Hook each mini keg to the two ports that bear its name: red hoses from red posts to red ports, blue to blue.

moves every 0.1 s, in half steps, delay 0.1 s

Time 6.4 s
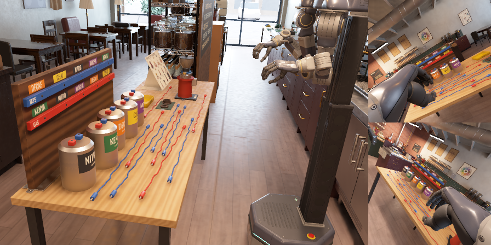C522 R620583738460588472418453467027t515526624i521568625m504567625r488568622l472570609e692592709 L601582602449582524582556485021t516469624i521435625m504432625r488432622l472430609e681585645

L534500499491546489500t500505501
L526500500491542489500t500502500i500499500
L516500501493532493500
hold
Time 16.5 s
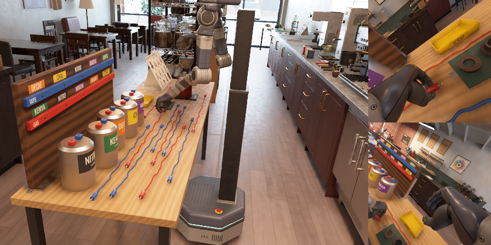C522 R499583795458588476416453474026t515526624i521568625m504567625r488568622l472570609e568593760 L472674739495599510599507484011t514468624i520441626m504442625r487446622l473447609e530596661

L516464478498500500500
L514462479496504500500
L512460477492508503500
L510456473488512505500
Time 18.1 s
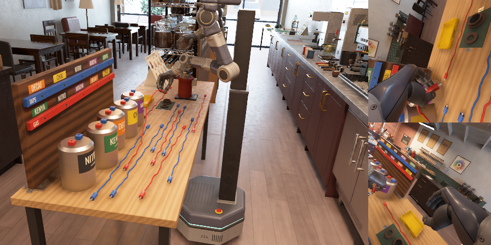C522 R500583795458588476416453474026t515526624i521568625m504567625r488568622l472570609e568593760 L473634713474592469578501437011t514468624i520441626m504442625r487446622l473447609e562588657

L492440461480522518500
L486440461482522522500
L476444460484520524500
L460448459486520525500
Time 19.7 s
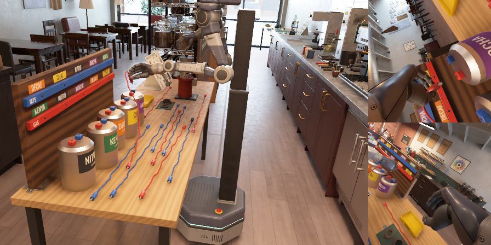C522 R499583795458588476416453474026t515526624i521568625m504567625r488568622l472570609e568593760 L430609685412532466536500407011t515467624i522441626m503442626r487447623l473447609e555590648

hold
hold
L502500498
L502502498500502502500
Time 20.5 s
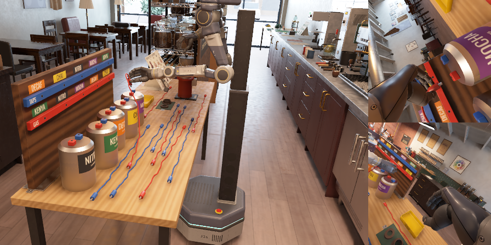C522 R499583794458588476416453474026t515526624i521568625m504567625r488568622l472570609e568593760 L429613685410525465536500407011t515467624i522441626m504442626r487448622l473448609e557590654

L508520503494500519500
L508522501494500519500
L504520500495500512500
L502516498
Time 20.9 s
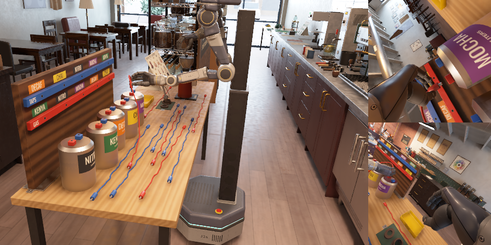C522 R500583795458588476416453474026t515526624i521568625m504567625r488568622l472570609e568593760 L431618686407508465536501407011t515467624i522441626m504442626r487448622l473448609e560590663

L502514498
L502510498
L500508500
L502510500
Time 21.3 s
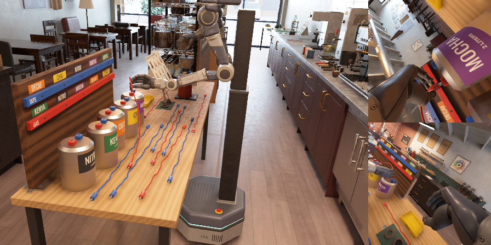C522 R500583795458588476416453474026t515526624i521568625m504567625r488568622l472570609e568593760 L431621686407506465536500407011t515467624i522441626m504442626r487448622l473448609e559590664

L502510498502500500500
L502512498506500501500
hold
hold
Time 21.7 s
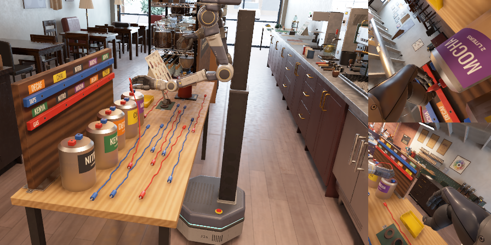C522 R500583795458588476416453474026t515526624i521568625m504567625r488568622l472570609e568593760 L431622686407505465535503407011t514467624i522441626m504442626r486448623l473448609e558590664

Lt505464483i497523490m501512494r501503499l500501500
L502510498t507455475i497529487m501515493
L502518496506500499500t507454474i496529486m501516492r502509496
L503526494512500501500t507453473i495529486
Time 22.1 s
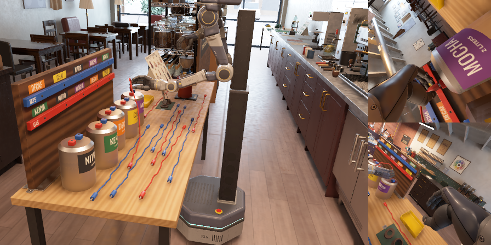C522 R500583795458588476416453474026t515526624i521568625m504567625r488568622l472570609e568593760 L431623686406505465535504406010t514467624i524442626m504442626r487447623l472448609e558591664

L503532494514500503500i497531485m502517492l500501500
L504536496512500501500r502509496l500502500
L502536496t510453472
hold
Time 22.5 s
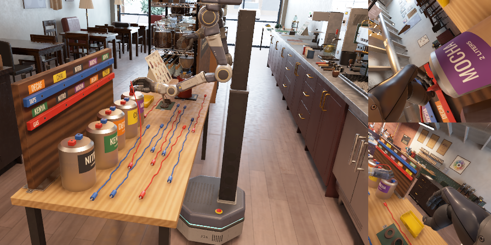C522 R500583795458588476416453474026t515526624i521568625m504567625r488568622l472570609e568592760 L431625686406503466534514407010t512466624i521442627m505441627r487448623l472449609e556591665

hold
hold
hold
L501528494501498492500
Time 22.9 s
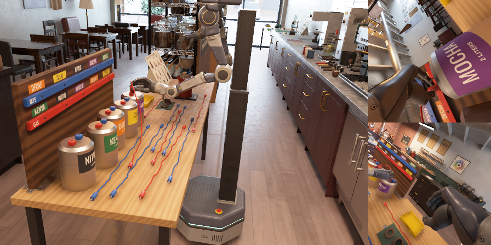C522 R500583795458588476416452474026t515526624i521568625m504567625r488568622l472570609e568592760 L431625686406502466534515407010t512467624i522442627m506441627r487448623l472451609e555591665

hold
L501526494
L501518494499500494500
L502512496500502498500
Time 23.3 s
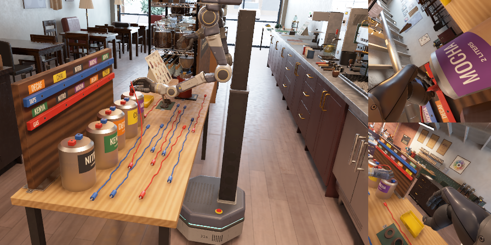C522 R500583795458588476416453474026t515526624i521568625m504567625r488568622l472570609e568593760 L431625686406503466535515407010t512466624i522442627m506441627r487448623l472451609e555591665

L502504496
L502498498500500500500t509454474i497530485r502509496
Lt506467485i498519491m499511494r501502497l499494501
Lt503492497i499501497m498498498r501491499l499485501
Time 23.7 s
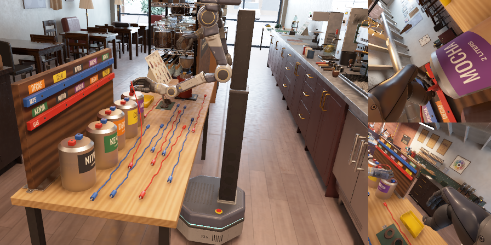C522 R500583795458588476416453474026t515526624i521568625m504567625r488568622l472570609e568593760 L431624686406502466534515407010t513467624i522442627m506441627r487448623l472450609e556591665

L502498498500500500500t502506500i500491499m499491499r501487499l500484500
Lt502508500i499491498m499492498r501490499
Lt502509500i499492499m499494499r500492499l501493499
Lt500504501i499497500m499498500l501495499
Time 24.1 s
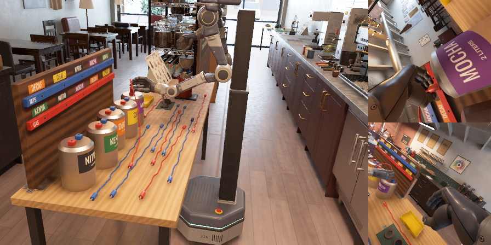C522 R500583795458588476416453473026t515526624i521568625m504567625r488568622l472570609e568593760 L431624686406502466534515407024t515472624i522434625m504433625r488435622l472434610e556591665

Lr500498500
L508498501t500499500l500499500
L533488511502500498500i500501500
L556474519505502493500t500499500
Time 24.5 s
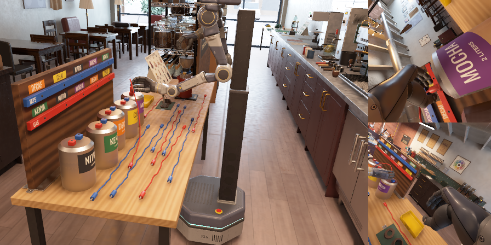C522 R499583795458588476416453474026t515526624i521568625m504567625r488568622l472570609e568593760 L432624687406502466534515407027t515474624i521432625m504432625r488432621l473430609e557591665

L558460519509504483500
L550448516512504475500
L537444511513504469500
L529446507513506467500
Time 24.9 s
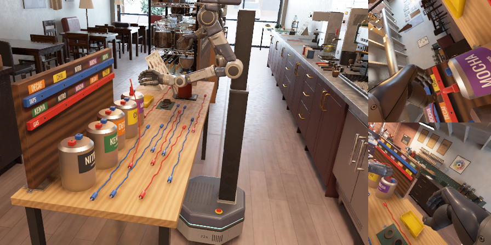C522 R500583795458588476416453474026t515526624i521568625m504567625r488568622l472570609e568593760 L444615691407519470534517407027t515474625i521433625m504432625r488432621l472430609e570585662

L522448504513504467500
L518452500513502465500
L518456498513502463500
L520460494515500463500e474504460
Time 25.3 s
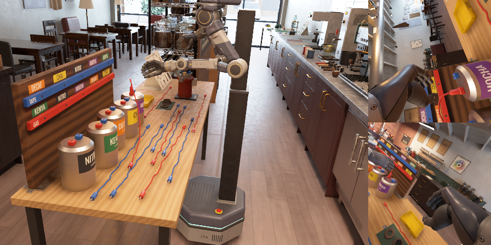C522 R500583795458588476416453474026t515526624i521568625m504567625r488568622l472570609e568593760 L449606692413543475535517408027t515474625i521433625m504432625r488432621l472430609e571581649

L519464486517496462500e476508484
L518468480520492460500
L522470474524488458500
L525472466528484459500
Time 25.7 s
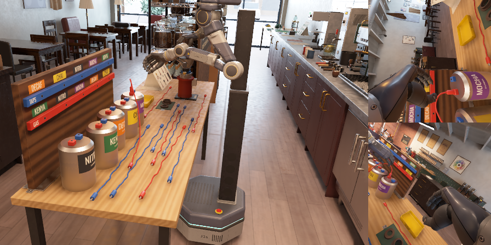C522 R500583795458588476416453474026t515526624i521568625m504567625r488568622l472570609e568593760 L454597689434573482544518412027t515474625i521433625m504432625r488432621l472430609e566583643

L528472457533480461500
L532472451535480465500
L535474449537482470500
L537478448536486475500
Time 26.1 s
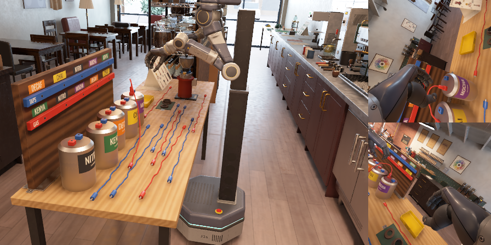C522 R500583795458588476416453474026t515526624i521568625m504567625r488568622l472570609e568593760 L461592680459591496562524425027t515474625i521433625m504432625r488432621l472430609e563586650

L539480448534490481500
L539480448533492487500
L539482446533496491500
L539482446532498497500
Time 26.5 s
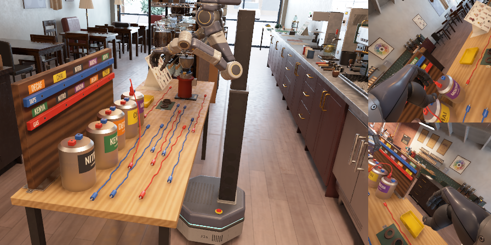C522 R500583795458588476416453474026t515526624i521568625m504567625r488568622l472570609e568593760 L470587669471594518570534438027t515474625i521433625m504432625r488432621l472430609e565586656

L536482453528498503500
L531486463523500506500
L516494480512500503500
L503500494504500500500
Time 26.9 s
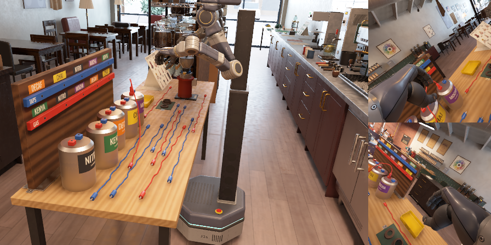C522 R500583794458588476416453474026t515526624i521568625m504567625r488568622l472570609e568593760 L478583660468588536570547446027t515474625i521433625m504432625r488432621l472430609e566586661

hold
hold
hold
hold
L502500502
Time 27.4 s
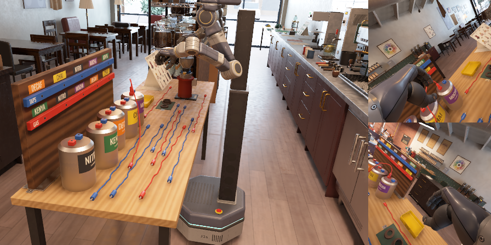C522 R500583795458588476416453474026t515526624i521568625m504567625r488568622l472570609e568593760 L477583660468588536570547446027t515474625i521433625m504432625r488432621l472430609e566587661

hold
hold
hold
B500502501
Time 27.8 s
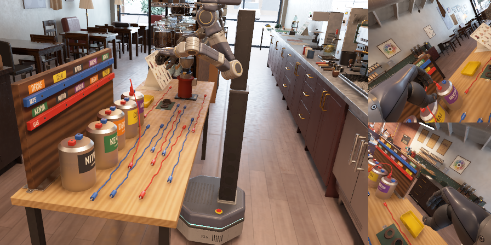C522 R500583795458588476416453474026t515526624i521568625m504567625r488568622l472570609e568593760 L478583660468588536570547446027t515474625i521433625m504432625r488432621l472430609e566587661

B499508502
B498515504
B498521506
B498527509
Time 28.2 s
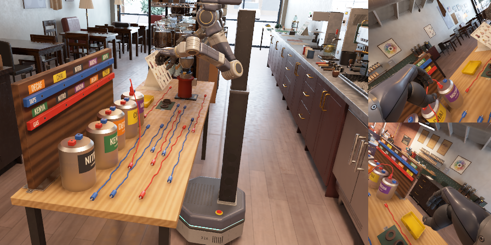C522 R499583792458588475416453473026t515526624i521568625m504567625r488568622l472570609e568593757 L478583658468588536570547447027t515474625i521433625m504432625r488432621l472430609e566587658

B497534511
B496539512
B495544513
B495549515
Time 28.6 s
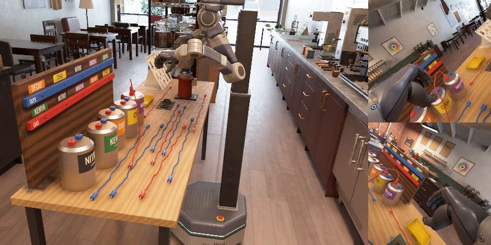C522 R495583772459588474417453470026t515526624i521568625m504567625r488568622l472570609e566593743 L478583637467588535572547449027t515474625i521433625m504432625r488432621l472430609e567587644

B495553516
B494556517
B494559518
B494562519
